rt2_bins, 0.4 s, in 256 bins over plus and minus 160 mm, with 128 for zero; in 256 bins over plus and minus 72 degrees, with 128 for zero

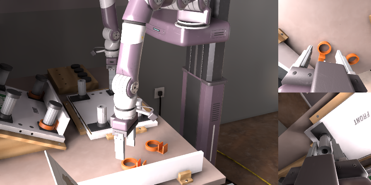R 269 -131 83, -1 0 -100, 42 91 -1, 44. L 424 409 65, 0 0 -100, -71 -70 0, 74. Base. Camera 772 1274 671, -38 -83 -40, -91 41 1

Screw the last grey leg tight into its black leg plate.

0 128 128 128 128 128 163 245 128 128 128 128 128 128 54 128 128 128
